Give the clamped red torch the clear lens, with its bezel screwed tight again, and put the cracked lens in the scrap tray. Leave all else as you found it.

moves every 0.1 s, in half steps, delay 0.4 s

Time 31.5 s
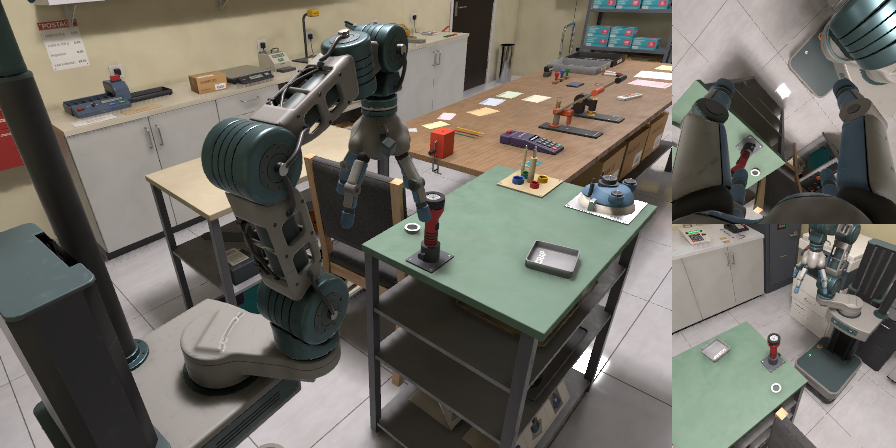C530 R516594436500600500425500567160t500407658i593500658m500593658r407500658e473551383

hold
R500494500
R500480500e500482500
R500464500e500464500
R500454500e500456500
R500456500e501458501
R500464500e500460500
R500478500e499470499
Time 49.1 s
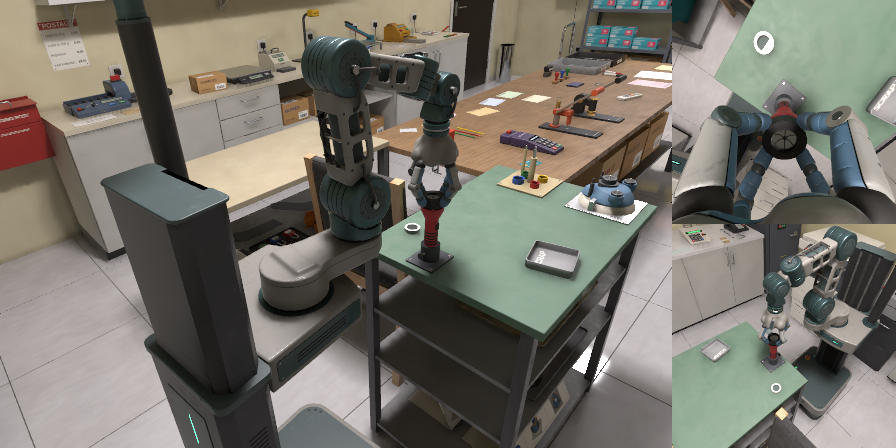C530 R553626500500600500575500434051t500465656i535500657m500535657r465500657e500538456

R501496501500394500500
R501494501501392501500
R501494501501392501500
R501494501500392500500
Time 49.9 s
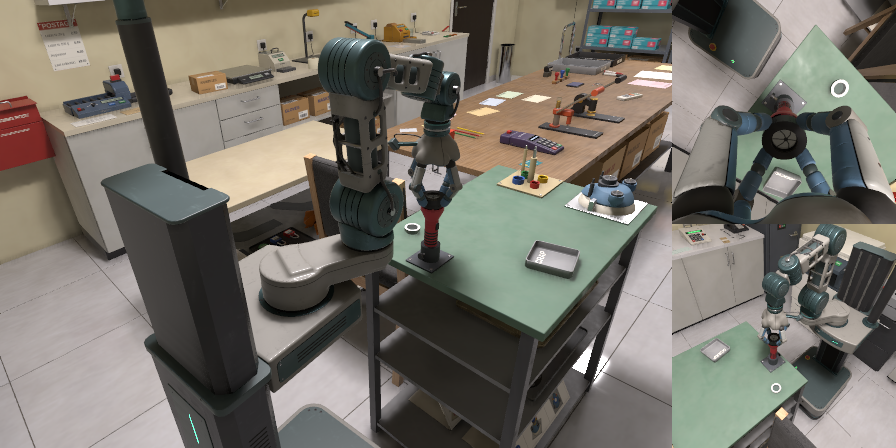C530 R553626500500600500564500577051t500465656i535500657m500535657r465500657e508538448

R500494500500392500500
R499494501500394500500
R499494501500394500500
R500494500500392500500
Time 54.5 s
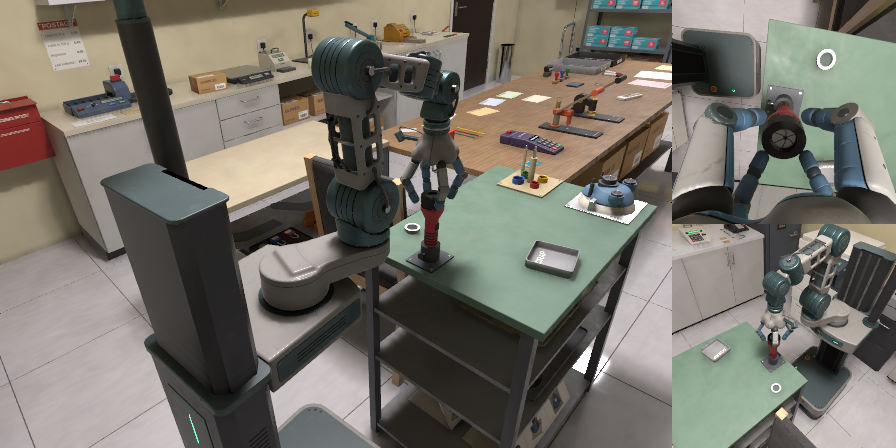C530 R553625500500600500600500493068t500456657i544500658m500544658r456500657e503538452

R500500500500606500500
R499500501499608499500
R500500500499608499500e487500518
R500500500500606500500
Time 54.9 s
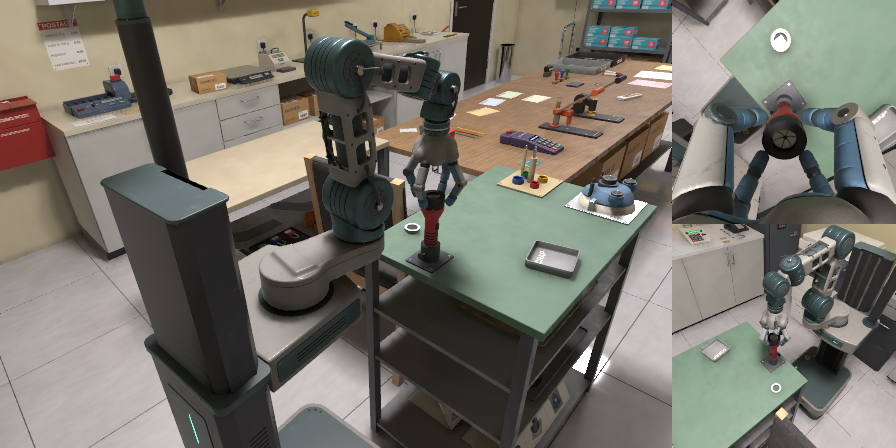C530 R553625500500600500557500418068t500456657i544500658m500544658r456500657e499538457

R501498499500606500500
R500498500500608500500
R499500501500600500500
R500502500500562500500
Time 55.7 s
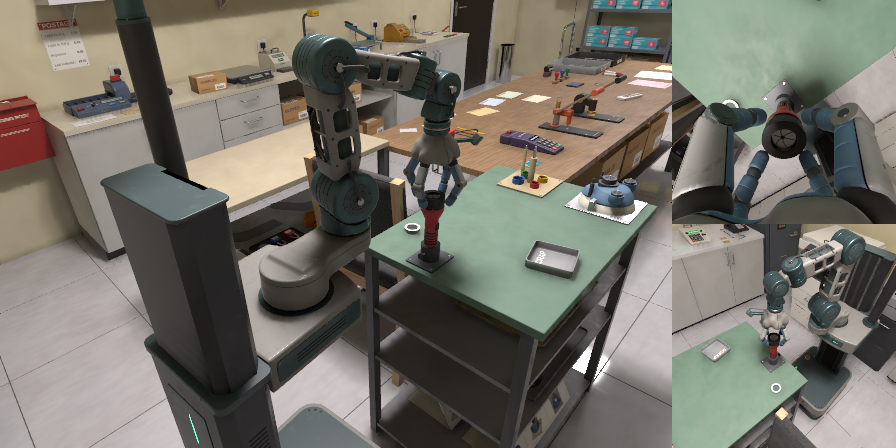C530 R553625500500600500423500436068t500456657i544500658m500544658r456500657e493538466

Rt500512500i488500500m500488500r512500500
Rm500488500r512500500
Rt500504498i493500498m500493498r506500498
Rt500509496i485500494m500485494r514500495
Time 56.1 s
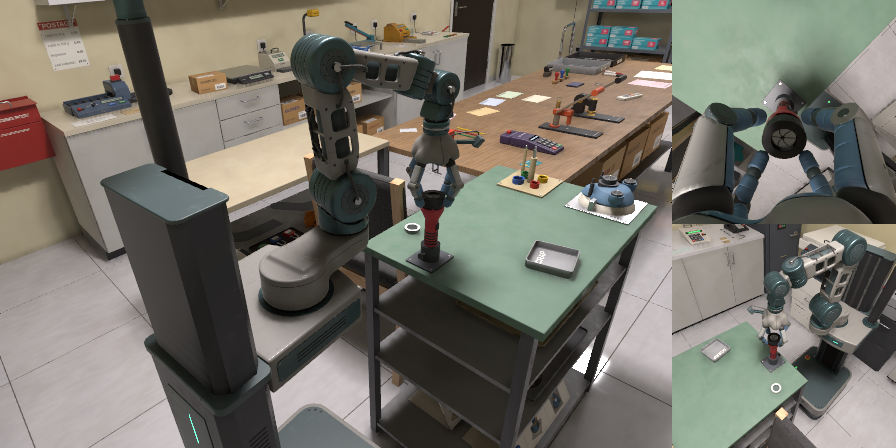C530 R553625500500600500423500437068t500457657i544500658m500544658r456500657e493538466

Rt500516493i475500489m500475489r524500490
R500500500500492500500t500517493i474500488m500474488r525500489
R500498500500456500500i474500489m500475489
R500498500500416500500
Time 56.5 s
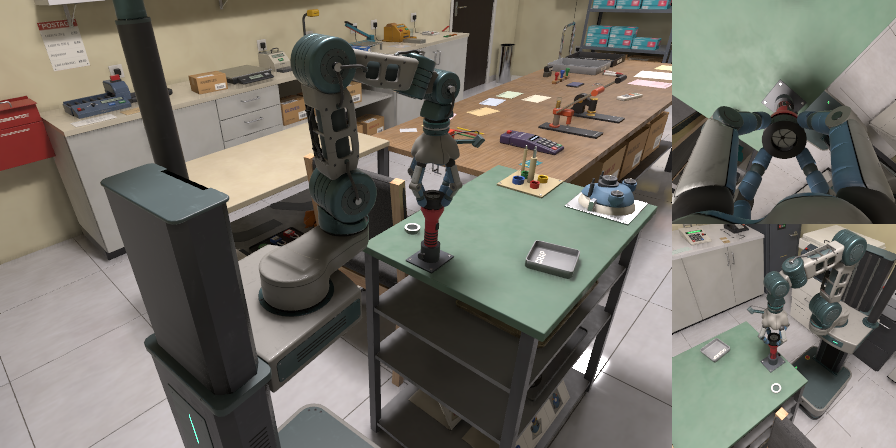C530 R553625500500600500423500437054t500463658i537500658m500537658r464500658e493538466

R500498500500396500500e516500474
R500498500501392501500
R500498500501392501500
R500496500500394500500
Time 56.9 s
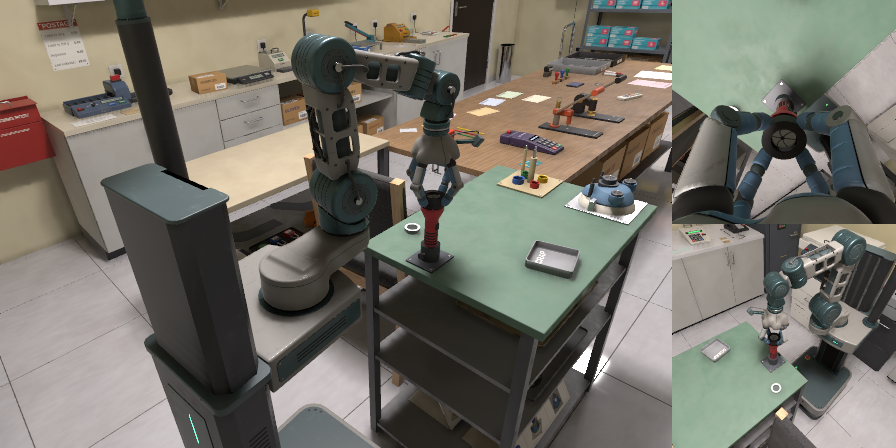C530 R553625500500600500439500421051t500465656i536500657m500535657r465500657e494538464

R500496500500394500500
R500496500501392501500
R500496500501392501500
R500496500500392500500
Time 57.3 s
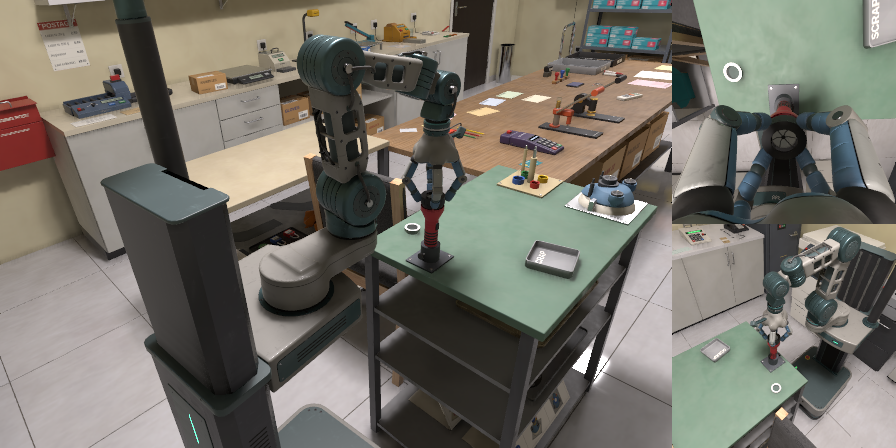C530 R553625500500600500514500401051t500465656i536500657m500535657r465500657e498538459

R500496500500392500500
R500496500501394501500e523500475
R500496500501394501500
R500496500500392500500
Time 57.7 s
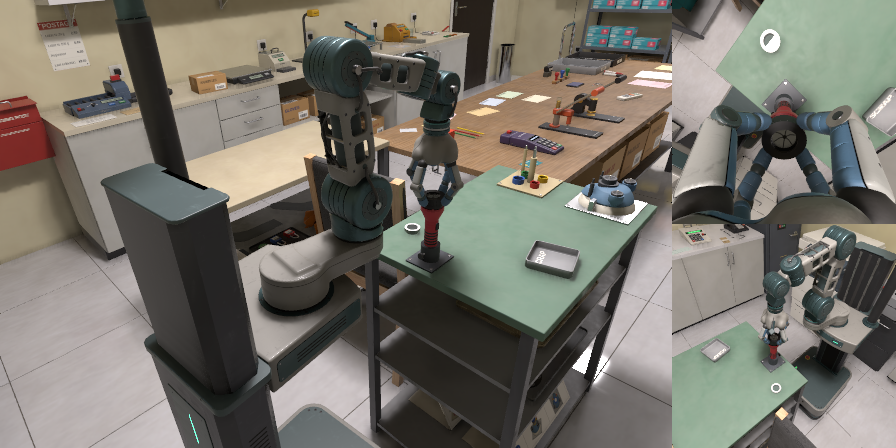C530 R553625500500600500581500441051t500465656i536500657m500535657r465500657e501538455

R500496500500392500500
R500496500499394501500
R500496500499394501500
R500496500500392500500
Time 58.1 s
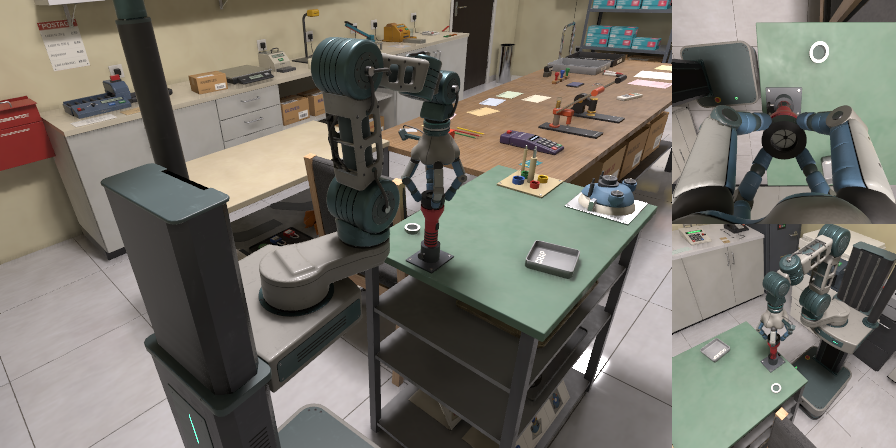C530 R553625500500600500598500518051t500465656i536500657m500535657r465500657e505538450

R500494500500392500500
R500494500500394500500
R500494500500394500500
R500494500500392500500
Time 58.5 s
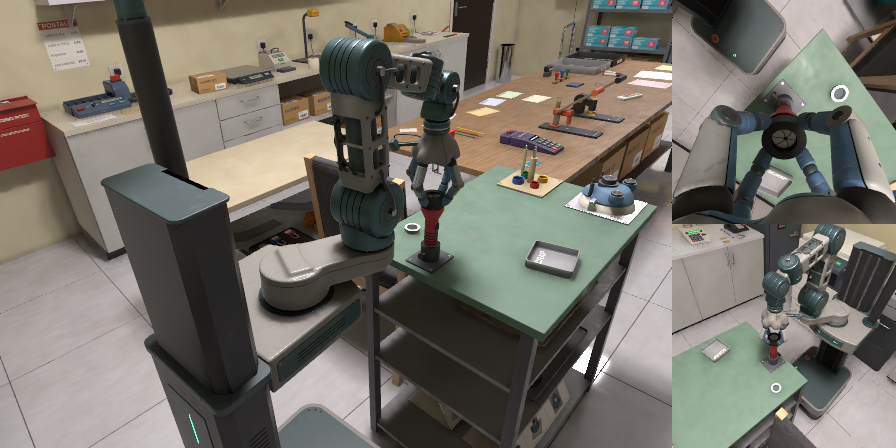C530 R553625500500600500556500583051t500465656i535500657m500535657r465500657e509538447

R500494500500392500500
R500494500500394500500
R499494499499394499500
R499494499499392499500
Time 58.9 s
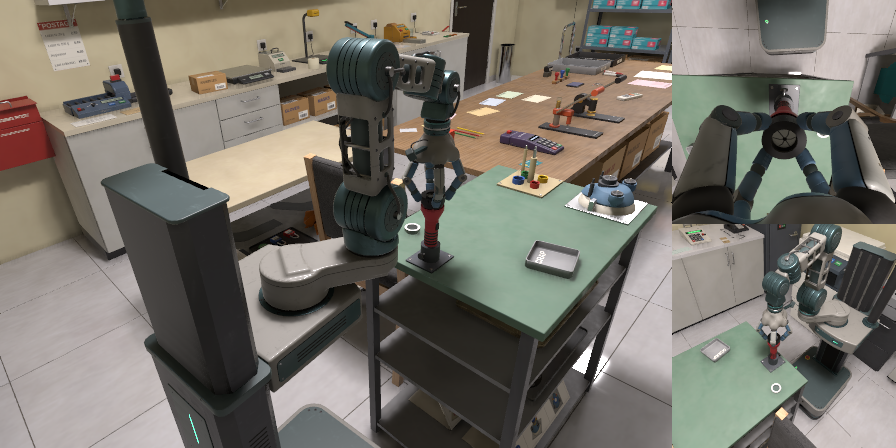C530 R553625500500600500469500595051t500465656i536500657m500535657r465500657e512538445

R500494500500392500500
R500494500500392500500
R499494499501394499500
R500494500501394499500
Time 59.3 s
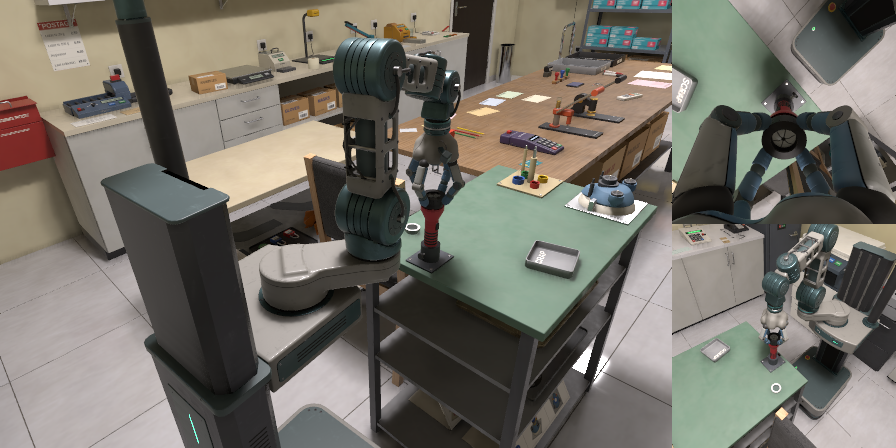C530 R553625500500600500410500544051t500465656i536500657m500535657r465500657e514538443

R500494500500392500500t500515495i475499489r524499489
R500492500500400500500i475499489r524499489
R499496499500438500500i474499489m501475489r524499490
R499500499500478500500i475499489m501475489r524499490
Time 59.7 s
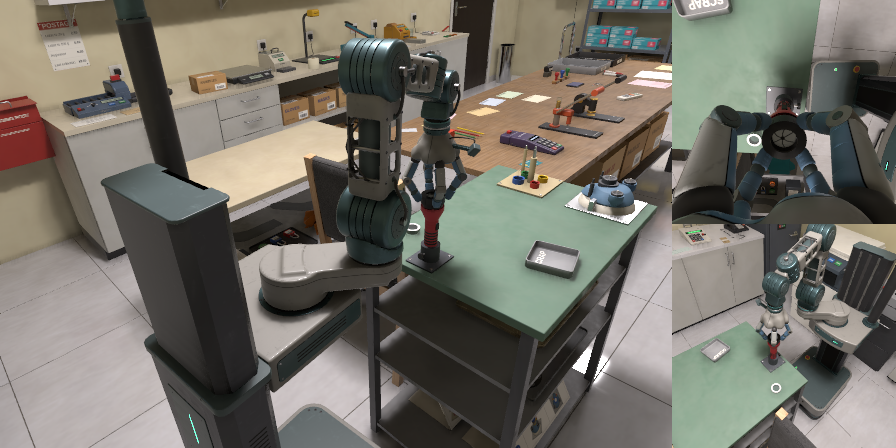C530 R553625500500600500403500476051t500465656i536500657m500535657r465500657e515538442

Ri475499489m501475489r524499490
R501502499500500500500i475499489m501475489r524499490
Ri474498489m501475489r524498490
R500500500i474498489m501475489r524498490
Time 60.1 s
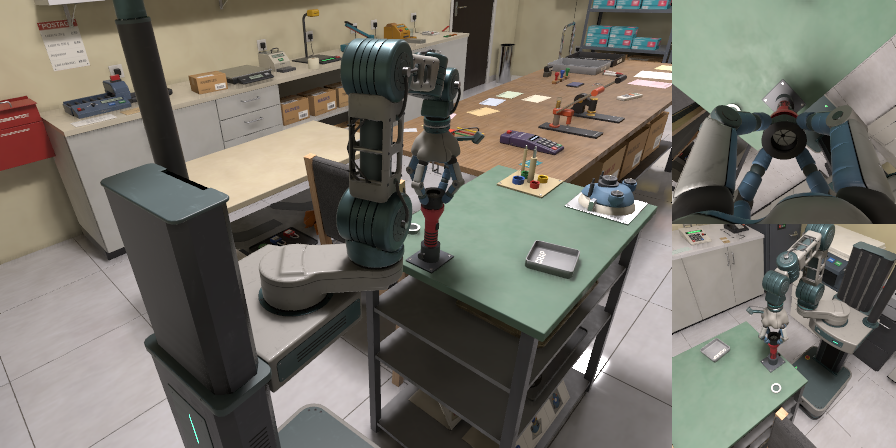C530 R553624500500600500432500427051t500465656i536500657m500535657r465500657e516538441

Ri474498489m501475489r524498490
R500490500i475498489m501475489r524498490
R500482500i474498489m501475489r524498490
R500472500i474498489m501475489r524498490
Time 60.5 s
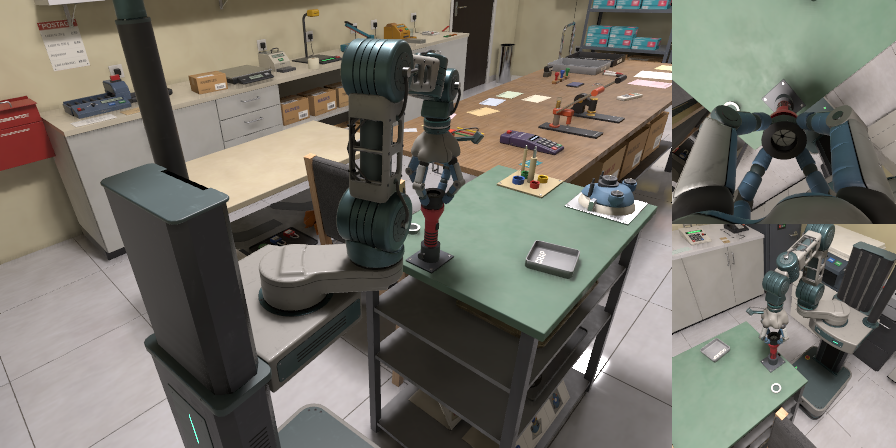C530 R553624500500600500432500426051t500465656i536500657m500535657r465500657e516538441

R503468503500502500500i474498489m501475489r524498490
R514472517500514500500i474498489m501475489r524498490
R529478536500528500500i474498489m501475489r524498490
R548486556500542500500i474498489m501475489r524498490
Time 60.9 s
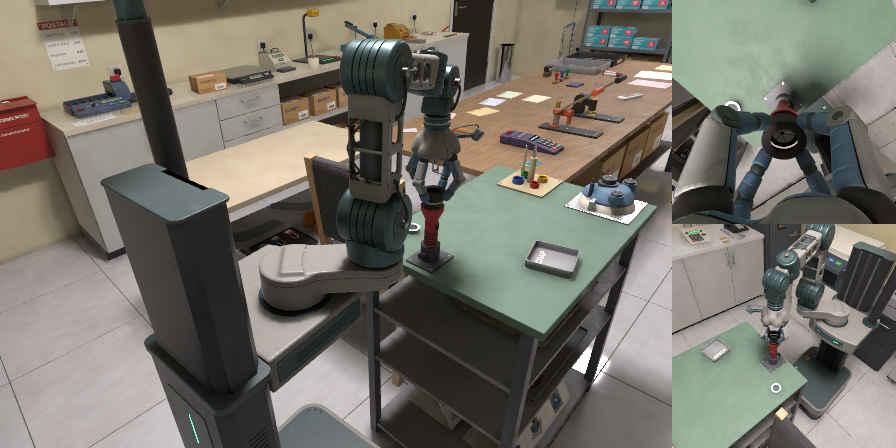C530 R553620500500600500432500426051t500465656i536500657m500535657r465500657e515538440

R560494570500550500500i474498489m501475489r524498490
R566502575500554500500i474498489m501475489r524498490
R566510575500552500500i474498489m501475489r524498490
R560528570499544499500i474498489m501475489r524498490
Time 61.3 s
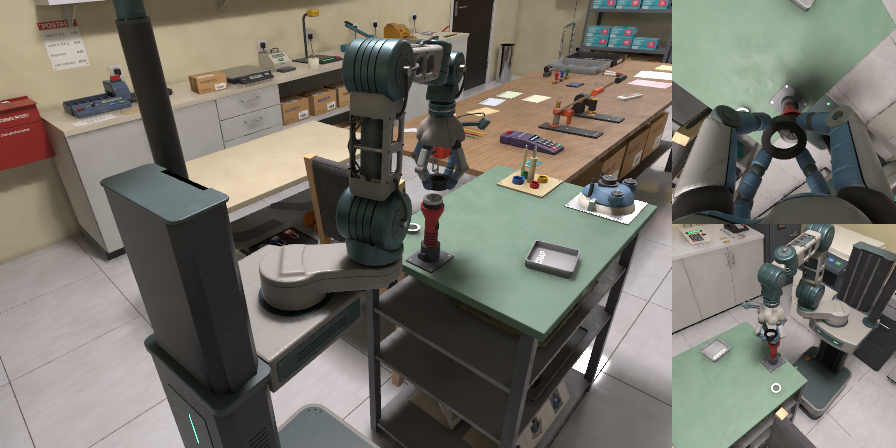C530 R559615507500600500420500441051t500465656i536500657m500535657r465500657e519539448

R554550562500532497500i474498489m501475489r524498490
R537576545501518499500i474498489m501475489r524498490
R522592523501506499500i474498489m501475489r524498490
R511600509i474498489m501475489r524498490
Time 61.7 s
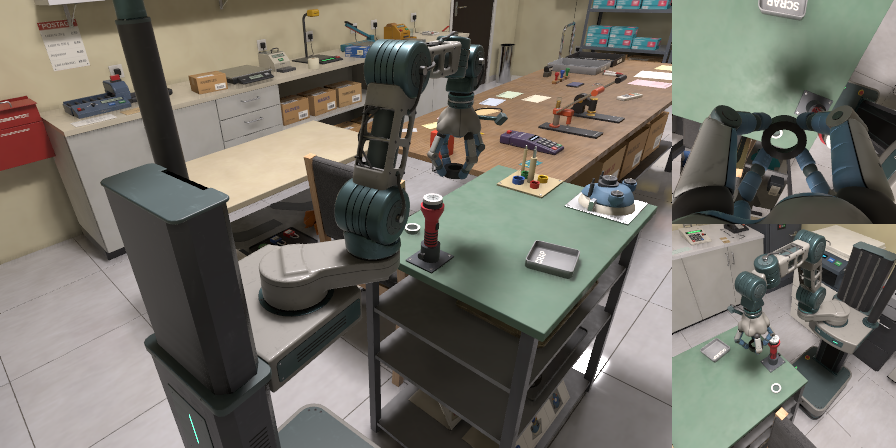C530 R573618522499600499403499474051t500465656i536500657m500535657r465500657e529543466

R503604503i474498489m501475489r524498490
R499604499i474498489m501475489r524498490
R499602499i474498489m501475489r524498490
R499594499i474498489m501475489r524498490
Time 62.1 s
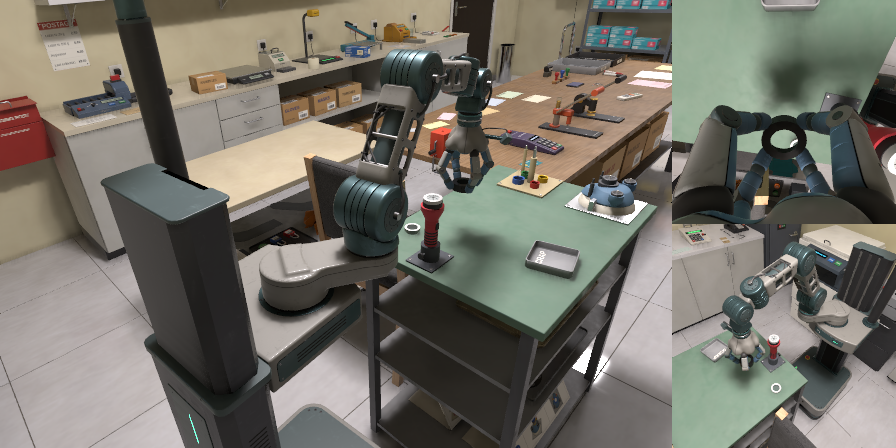C530 R579636528499600499402499482051t500465656i536500657m500535657r465500657e536549476

R499582499i474498489m501475489r524498490e519532515
R499562499i474497489m501475489r524497490
R500542497i474497489m501475489r524497490
R500522500i474497489m501475489r524497490
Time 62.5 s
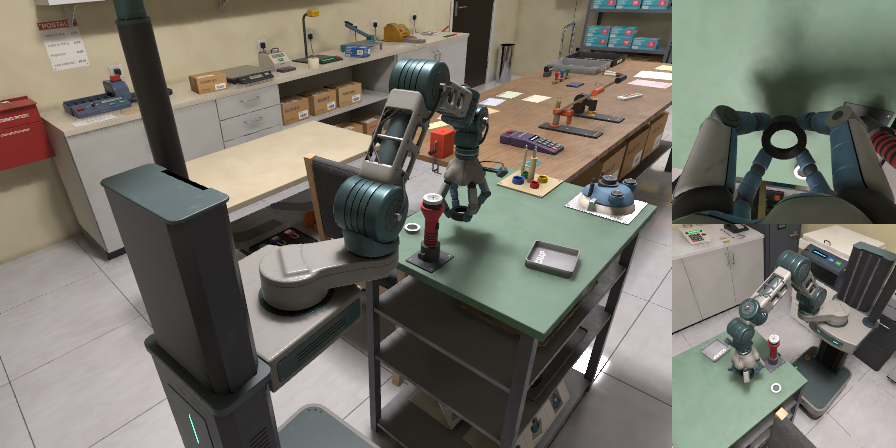C530 R579658529499600499402499482051t500465656i536500657m500535657r465500657e541555481

R500508500i474497489m501475489r524497490
Ri474497489m501475489r524497490
Ri474497489m501475489r524497490
Rt500511496i480498492m501481492r519498492
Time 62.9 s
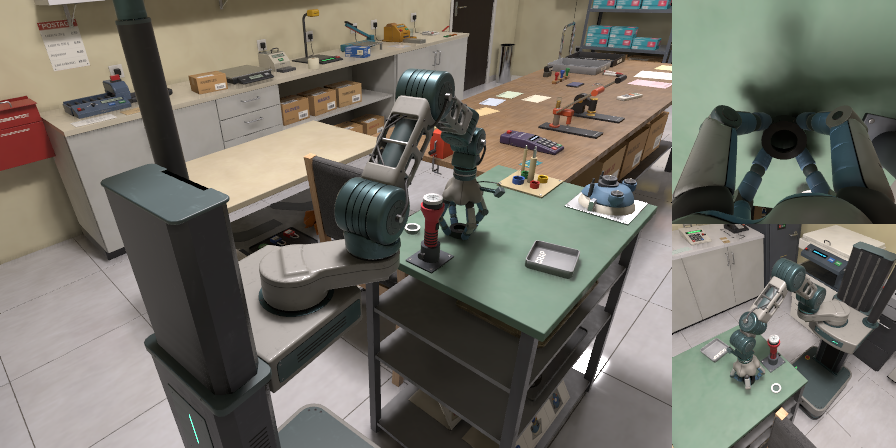C530 R579668529500600500402500482051t500465656i536500657m500535657r465500657e543560483

Rt500504499i493499498m500493498r506499498
Rt500499500i501500500m500501500r499500500
Rt500497500i503500500m500503500r497500500
Rt500495500i505500500m500505500r495500500
Rt500493500i507500500m500507500r493500500
Ri505500500
Rm500503500
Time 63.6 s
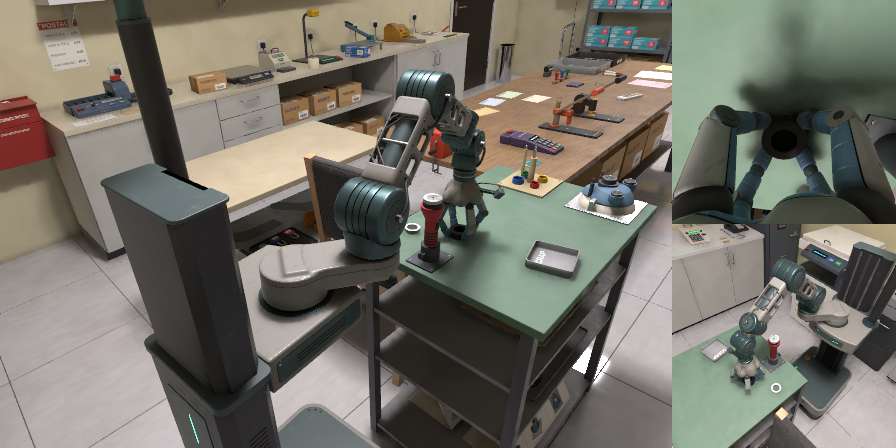C530 R579668528500600500402500482056t500463657i538500657m500538657r463500657e543560483

Rt500500501r499500501
Rt500500501
R500496500
R500488500
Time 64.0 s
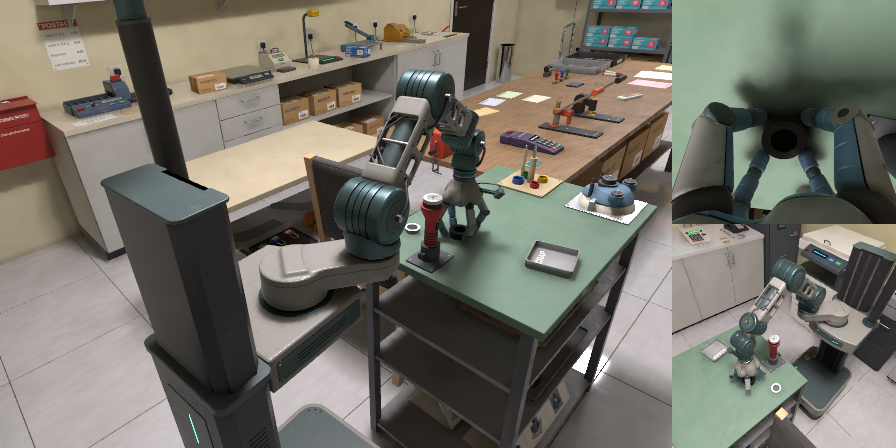C530 R579668528500600500402500482069t500456657i544500657m500544657r456500657e543560483

R500476500
R500462500
R500450500
R500440500
R500432500
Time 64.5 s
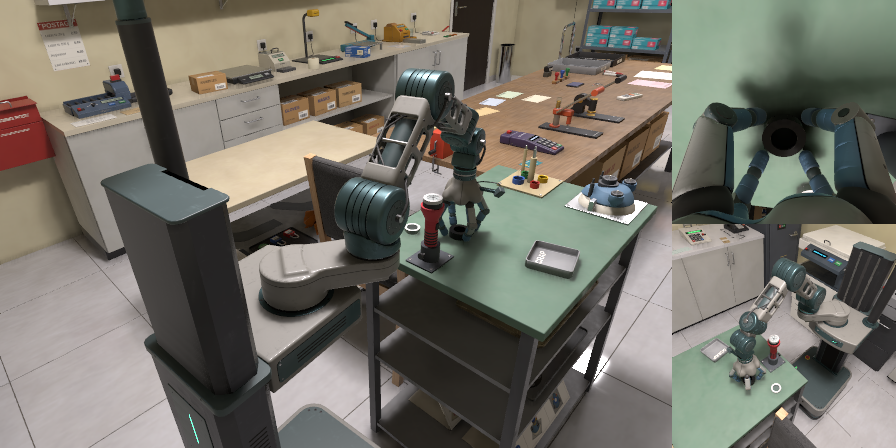C530 R579665528500600500402500482069t500456658i544500657m500544657r456500658e542559482

R500416500
R499400501
R497392500
R496392496
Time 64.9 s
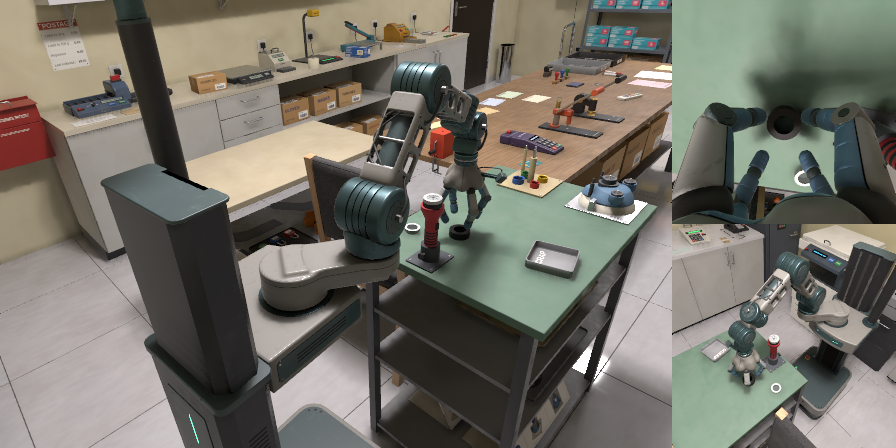C530 R579651528500600500402500482069t500456658i544500657m500544657r456500658e539554478

R484398480
R467410462
R448436442
R434464427
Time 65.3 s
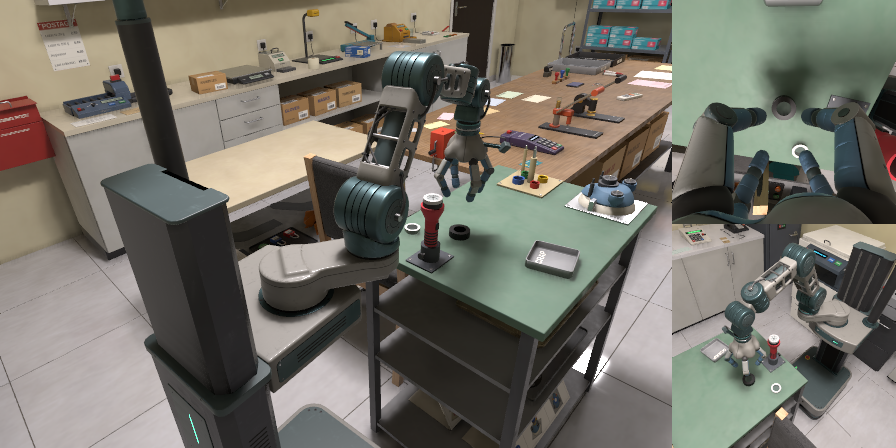C530 R579630528500600500402500482069t500456658i544500657m500544657r456500658e534548473

R429488419
R429504419
R437524428
R448540442
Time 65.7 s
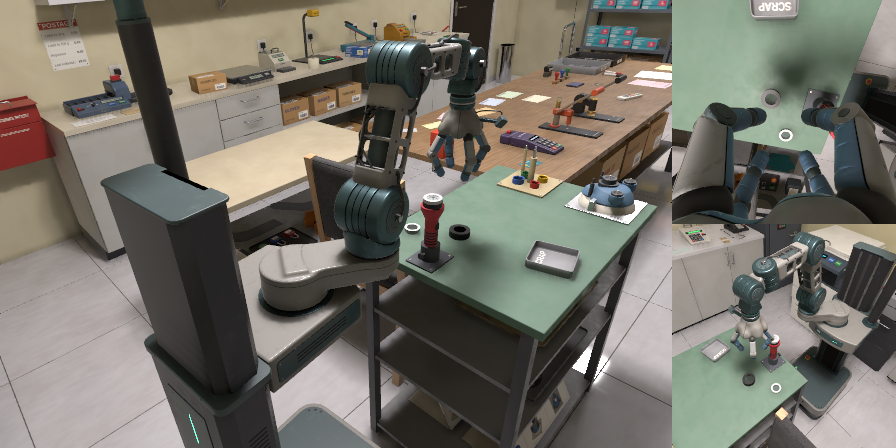C530 R568616517501600500402501482069t500456658i544500657m500544657r456500658e524541460

R467544462
R485540484
R496524496
hold
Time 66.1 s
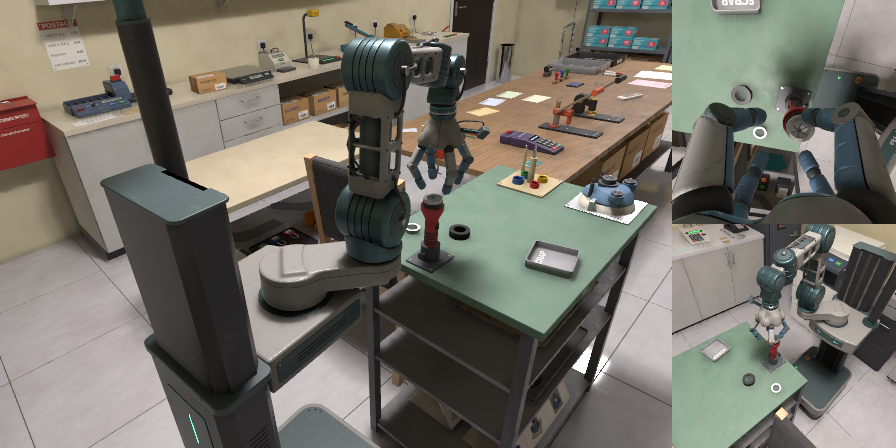C530 R555620502501600500402501482069t500456658i544500657m500544657r456500658e515538444

hold
hold
Rt500506500i495500500m500495500r507500500
Rt500512500i489500500m500488500r513500500
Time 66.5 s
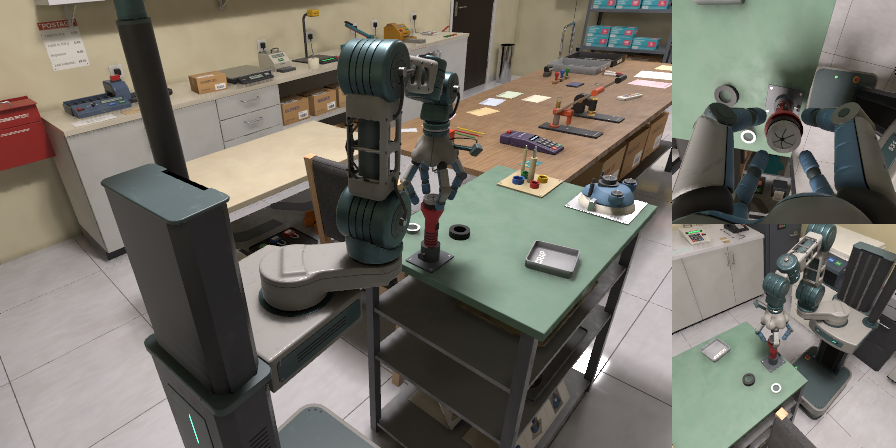C530 R553626500500600500402500482069t500456658i544500657m500544657r456500658e515538443

Rt500513500i489500500r513500500
Rt500512500i489500500m500488500r512500500
Rt500506500i494500500m500495500r506500500
Rt500501499i496500500m500495500r501500499
Rt500504498i497500499m500497499r505500498
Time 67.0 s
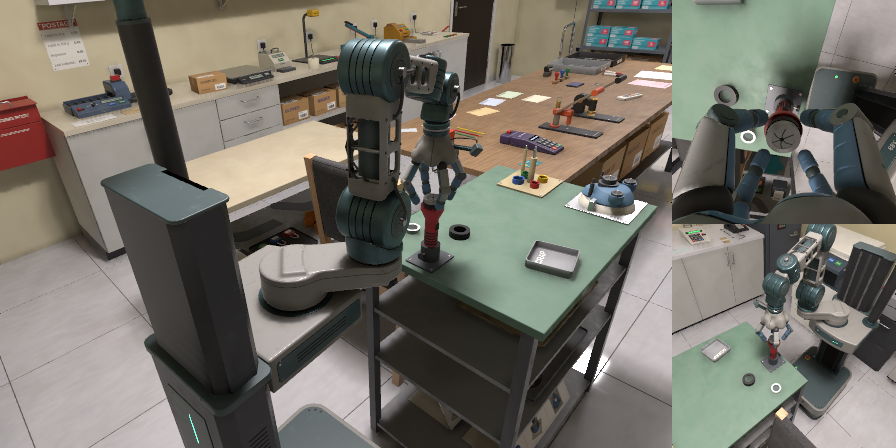C530 R553626500500600500402500482054t500464658i538500657m500537657r464500658e515538443

R500502500t500508497i492500497m500491497r511500496
Rt500511496i487500495m500487494r516500494
Rt500511496i487500495m500486494r516500494
R500498500
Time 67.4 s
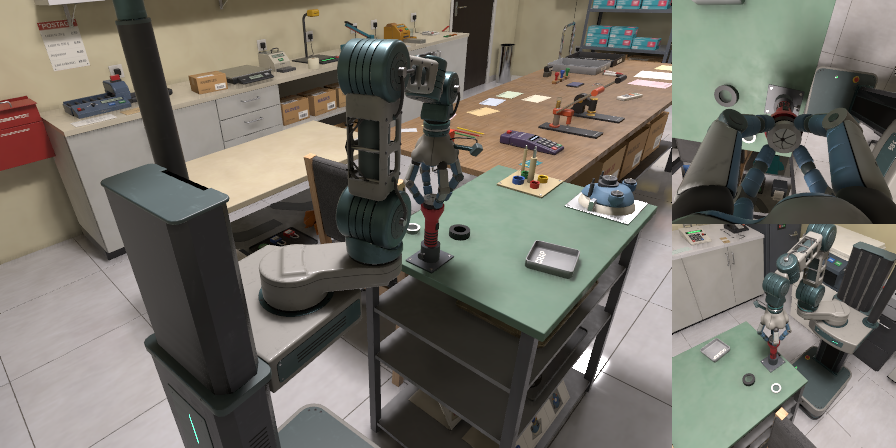C530 R553626500500600500402500482043t500469658i531500658m500531658r469500658e515538443

R500492500
R500484500
R500476500
R503470500500502500500
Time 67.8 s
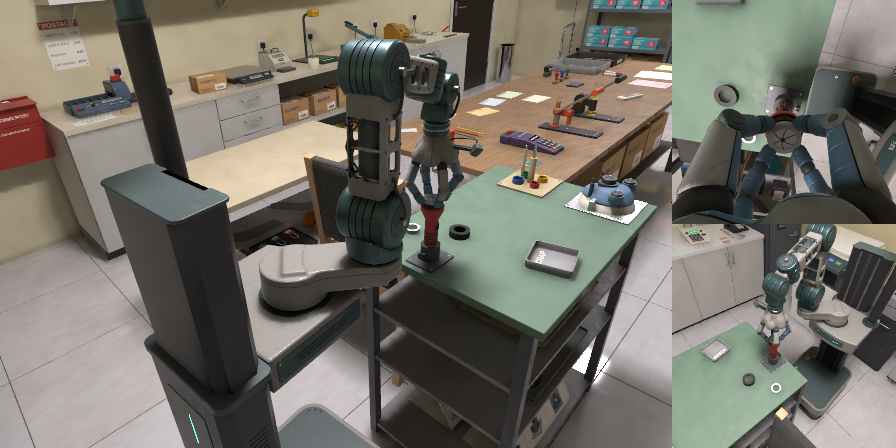C530 R553626500500600500402500482040t500471657i530500657m500530657r471500658e515538443

R520466498500514500500
R544464494500528500500
R575476489500540500500
R598488487500548500500
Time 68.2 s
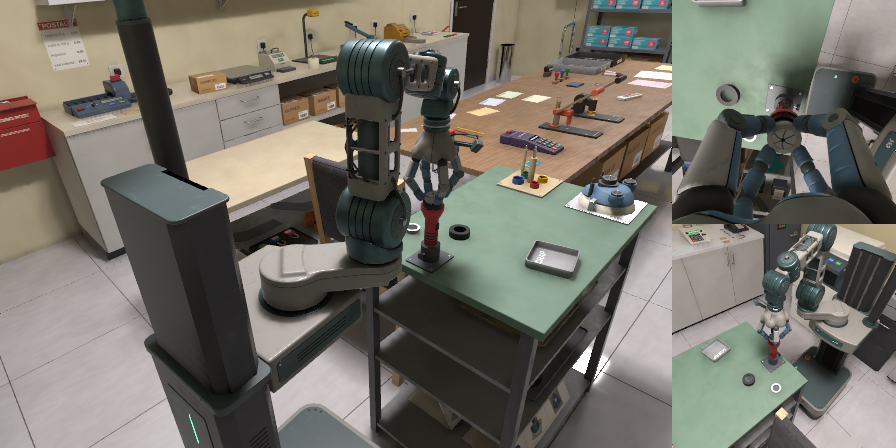C530 R553622500500600500402500482040t500471657i530500657m500530657r471500658e514538442

R608500486500552500500
R608508486500552500500
R607516484499552499500
R608524486500552497500
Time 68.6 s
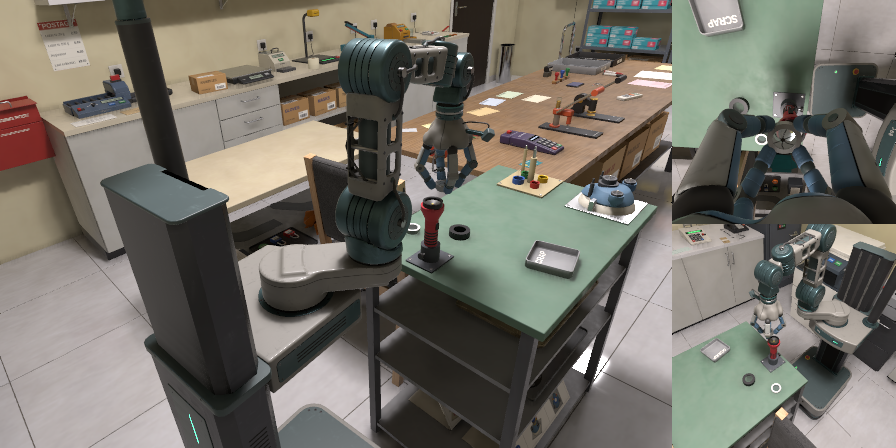C530 R565616498500600500400500505040t500471657i530500657m500530657r471500658e519539446

R605532486500552497500
R605538486500554497500
R604544487500554497500
R601548487500552497500
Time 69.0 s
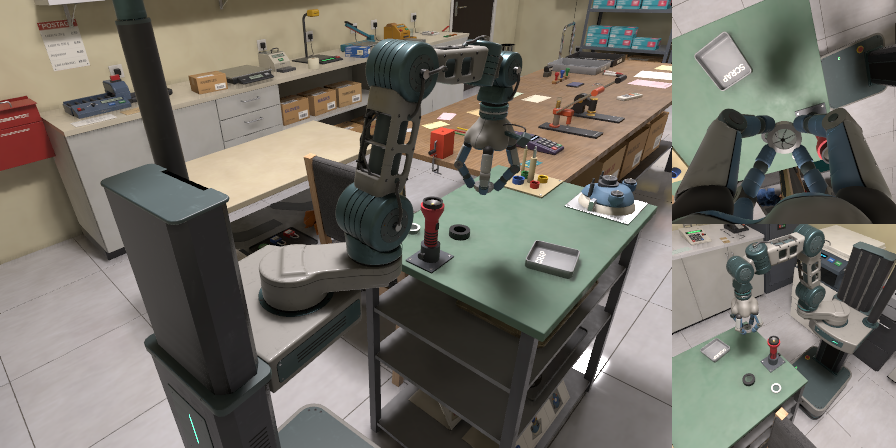C530 R588618494499600500409499542040t500471657i530500657m500530657r471500658e533542453

R594554488500552497500
R585564491500552497500
R568580493500552497500
R547588494500548497500
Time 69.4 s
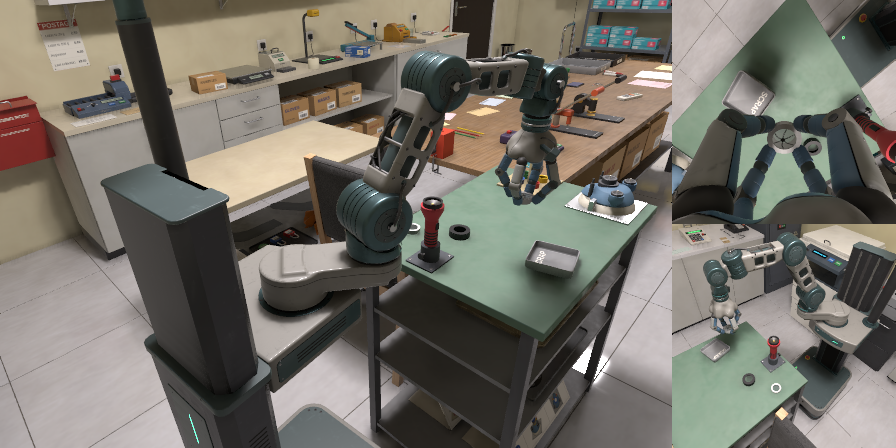C530 R610626491499600500433500574040t500471657i530500657m500530657r471500658e549552459

R526578498500540497500
R510560502501530499500
R501532504501516499500
R499510501
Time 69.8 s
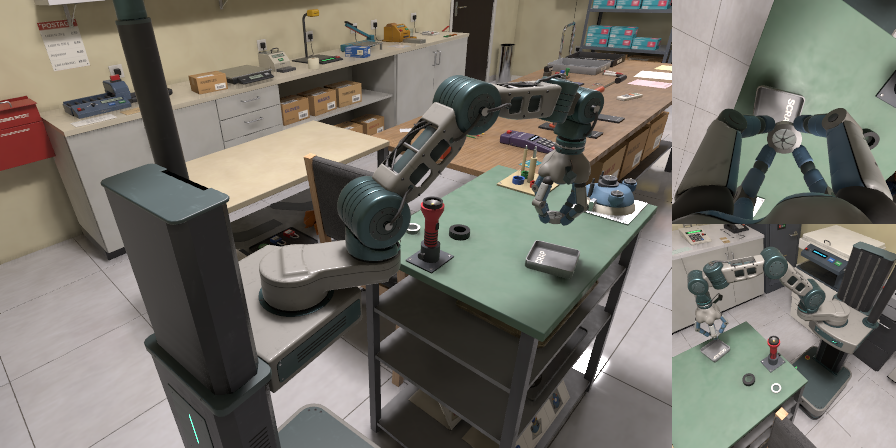C530 R628643488499600500470500595040t500471657i530500657m500530657r471500658e562564463

hold
hold
R501518504
R501538507
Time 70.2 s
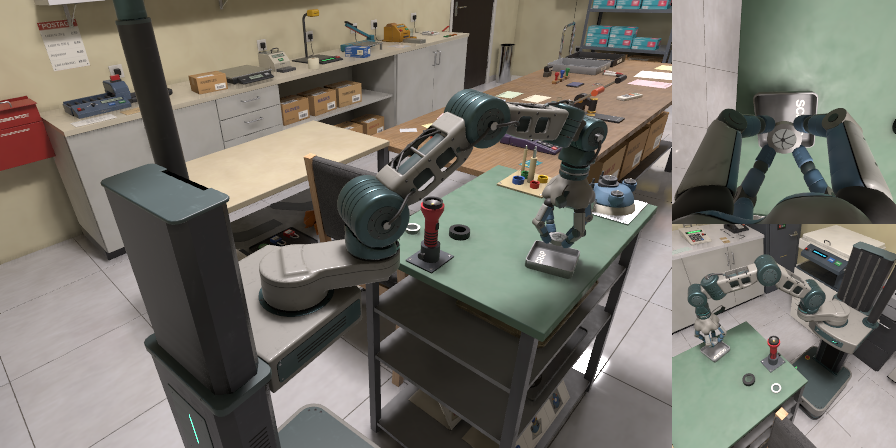C530 R629651488500600500484500599040t500471657i530500657m500530657r471500658e564567463

R503554509
R501560507
R501554504
R501540501
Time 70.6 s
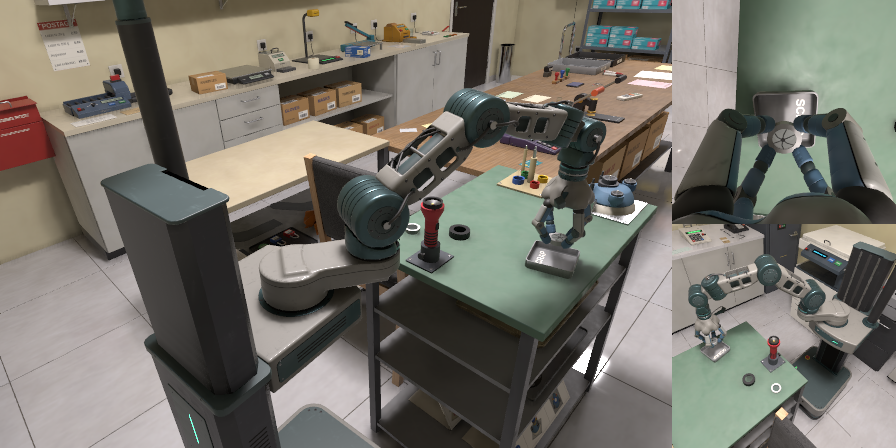C530 R629654488500600500483500599040t500471657i530500657m500530657r471500658e565569464

R500520500t500509497i487500495
hold
hold
Rt500505498i493500497m500493497r508500497
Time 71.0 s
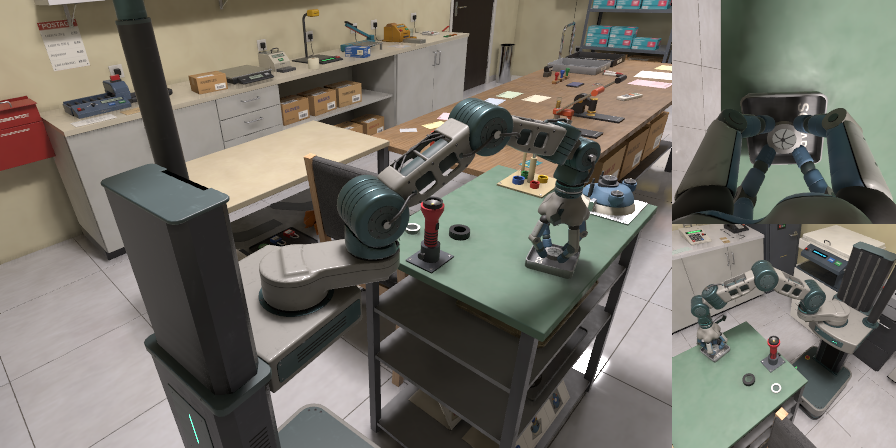C530 R630666490500600500483500599040t500471657i530500657m500530657r471500658e567574466

Rt500501500i501500500m500501500r501500500
Rt500498500i502500500m500502500r498500500
Rt500496500i504500500m500504500r496500500
Rt500489500i510500500m500510500r488500500
Rt500489500i510500500m500510500r489500499
Rt500493500i506500500m500507500
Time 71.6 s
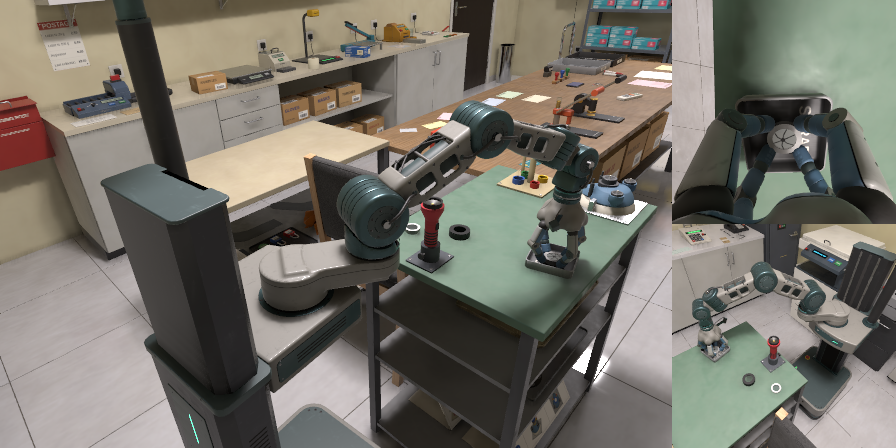C530 R629667490500600500483500599043t500470658i532500657m500532657r470500658e567574466

Rr497500500
hold
hold
hold
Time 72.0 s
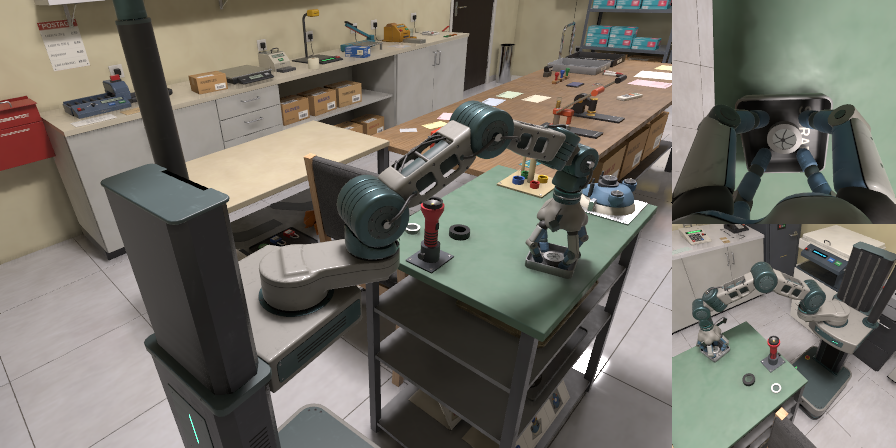C530 R629667490500600500483500599063t500459658i541500657m500541657r459500657e567574466

hold
R500494500
R500482500
R499464501
R497446503
R484434515e479468495
R464428532
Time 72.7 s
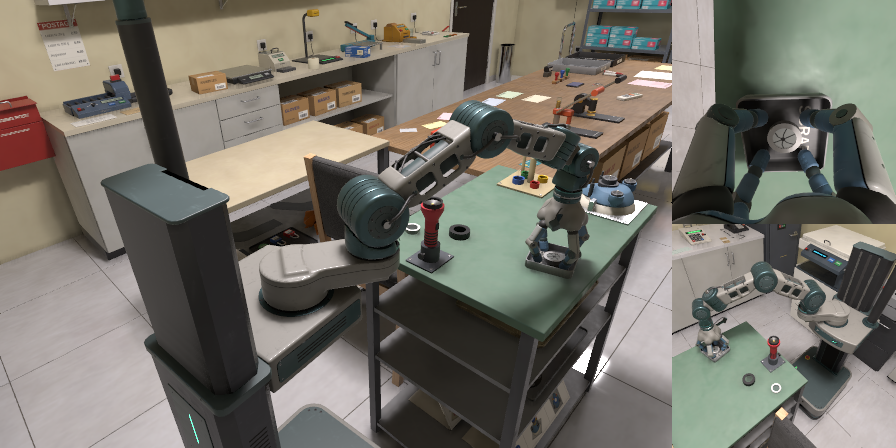C530 R630666490500600500483500599064t500459658i541500657m500542657r458500658e567573466

R445440549
R429466567
R420488576
R420498573
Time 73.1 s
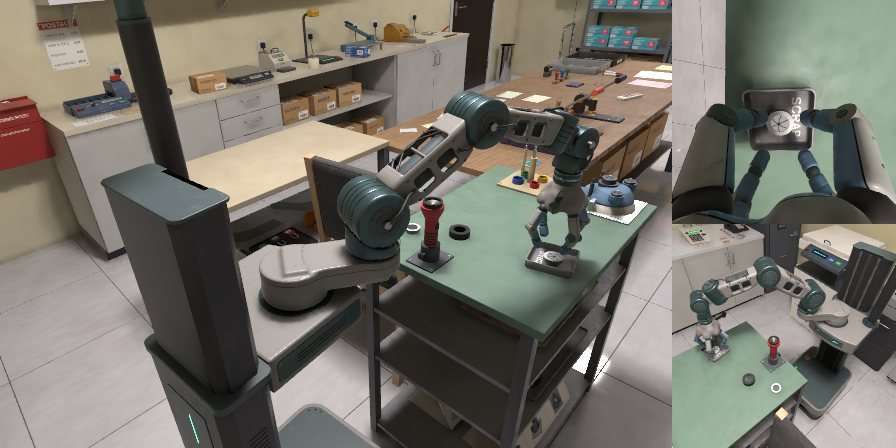C530 R626652493500600500483500599064t500459658i541500657m500542657r458500658e562566465

R419500574
R419500574
R419500574
R417500573
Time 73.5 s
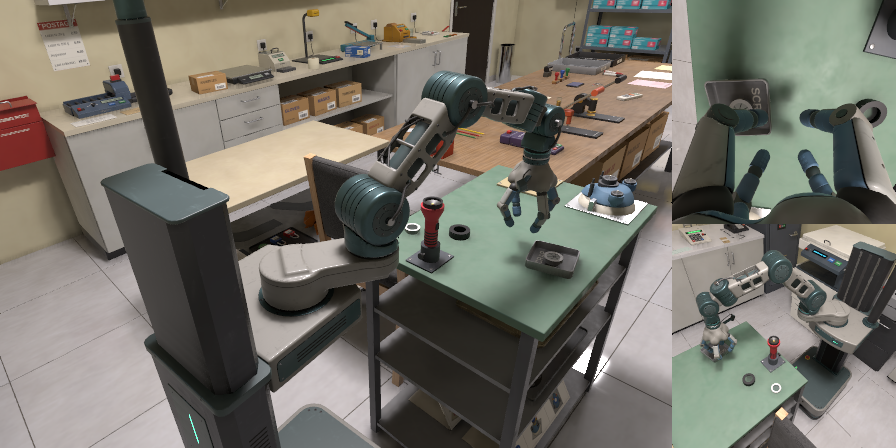C530 R610648508501600500483500599064t500459658i541500657m500542657r458500658e552558472

R416500571
R413502568
R408504557
R401506538
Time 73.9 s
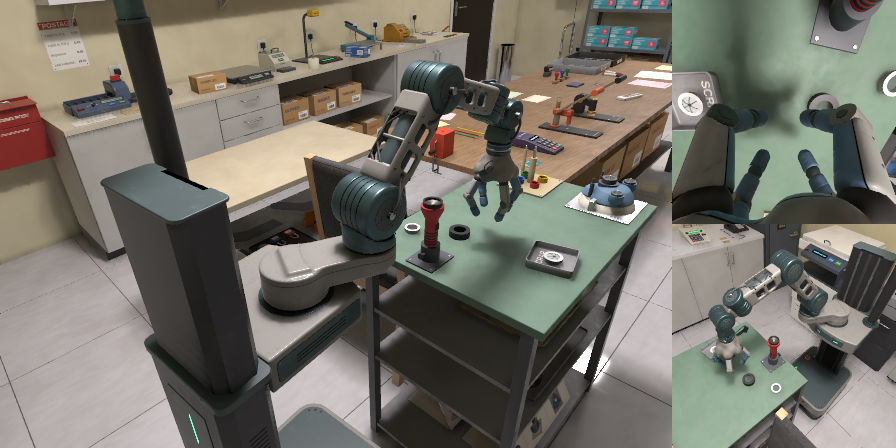C530 R593648524500600500484500599064t500459658i541500657m500542657r458500658e543554480

R395512514
R395520494
R404534489
R420550494
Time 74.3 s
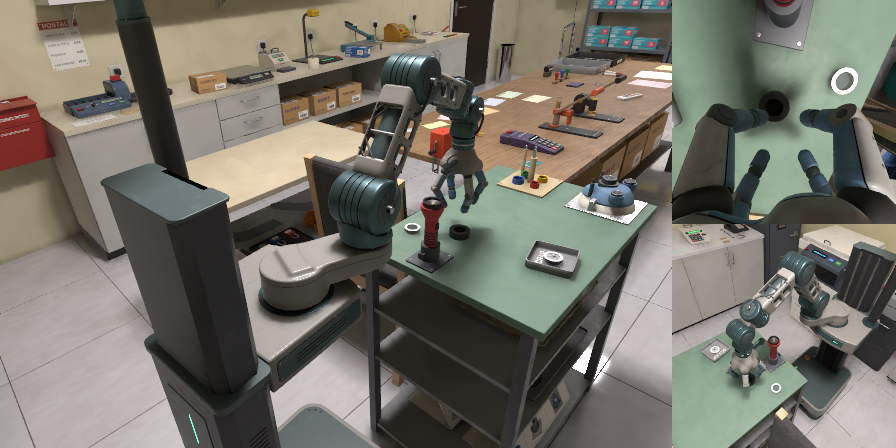C530 R573649537500600500483500599064t500459658i541500657m500542657r458500658e533551486

R442556500
R465550503
R483532505
R494514503e506508506
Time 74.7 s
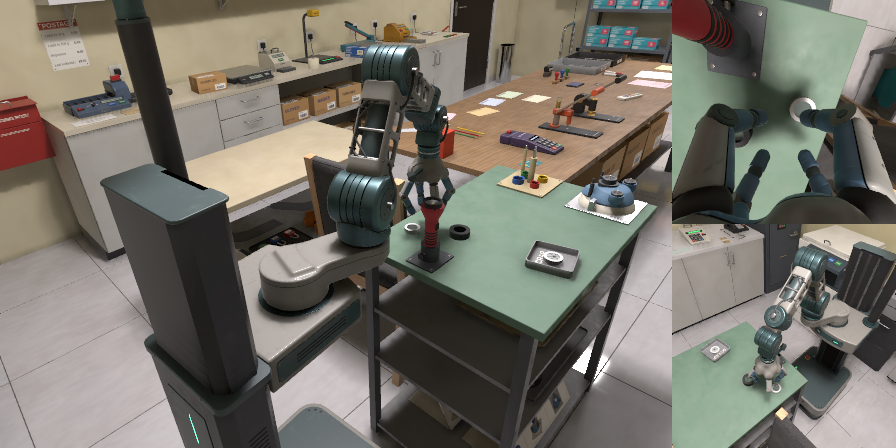C530 R552656536500600500484500599064t500459658i541500657m500542657r458500658e525547486

Re504504496
hold
hold
hold
